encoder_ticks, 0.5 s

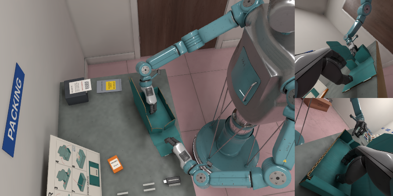R joints 56 6 -43 40 73 -73 -87, 538 -72 17, 6 2 -100, -13 99 1, 42, tips 14 18 124, 21 75 125, 4 75 125. L joints 21 39 -34 73 139 -47 -106, 482 178 51, 33 -62 -71, -33 63 -70, 41, tips 15 -19 125, 21 -75 125, 4 -75 125. Torso joints 369. Base. Camera 647 650 1211, -7 -55 -84, -99 16 -2
2680,2122,1563,2502,2882,1219,1059,42,14,18,124,21,75,125,4,75,125,2290,2488,1665,2882,3624,1509,836,41,15,-19,125,21,-75,125,4,-75,125,369,0,0,2048

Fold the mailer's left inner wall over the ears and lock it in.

2680,2112,1559,2473,2874,1237,1046,25,15,30,123,21,68,125,4,71,124,2268,2502,1684,2884,3636,1496,823,41,15,-19,125,21,-74,125,4,-74,125,369,0,0,2048
